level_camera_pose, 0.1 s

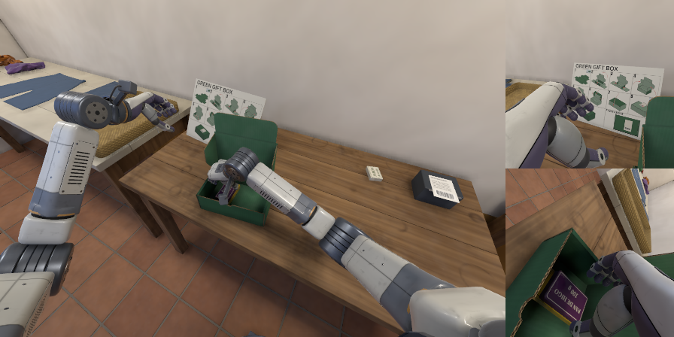R -102 548 471, 14 93 33, -92 0 39, 69, tips 15 5 124, 21 89 126, 4 89 125, -12 89 122, -27 89 109. L -253 315 533, 51 80 33, 16 29 -94, 58, tips 15 -10 124, 21 -83 126, 4 -83 125, -13 -83 122, -28 -86 109. Base. Head -7 45. Camera 640, 0 70 71, 100 0 0
R475637368514593533408500539069t500500500i500500500m500500500r500500500l500500500 L437579383551580533516529406058t500500500i500500500m500500500r500500500l500500500 B500500500 E500500

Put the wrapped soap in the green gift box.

R481631360511592538409494541072t500498500i500502500m500502500r500502500l499503499 Li500501500
